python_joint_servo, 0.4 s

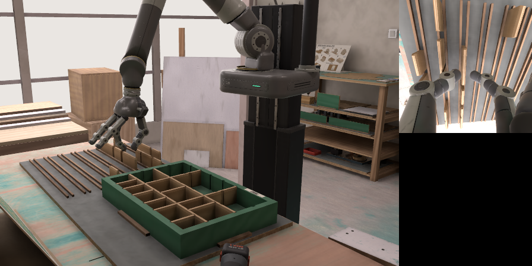R joints 33 39 1 121 3 16 -31, 466 -240 98, 10 -2 -99, 97 -20 11, 17, tips 0 -21 176, 30 125 157, 0 19 178, -30 125 156. Torso joints 867. Base. Camera 1335 906 502, -71 -66 -25, -68 73 0
arm.servo_j([0.567, 0.675, 0.013, 2.120, 0.051, 0.287, -0.546])
arm.gripper.move(0.017)
arm.move_thumb(0.000, -0.021, 0.176)
arm.move_index(0.030, 0.125, 0.157)
arm.move_middle(0.000, 0.019, 0.178)
arm.move_ring(-0.030, 0.125, 0.156)
torso.move(0.867)
base.move(0.000, 0.000, 0.000)

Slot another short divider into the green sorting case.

arm.servo_j([0.567, 0.680, 0.013, 2.120, 0.054, 0.279, -0.543])
arm.move_middle(0.000, 0.020, 0.178)
arm.move_ring(-0.030, 0.126, 0.156)
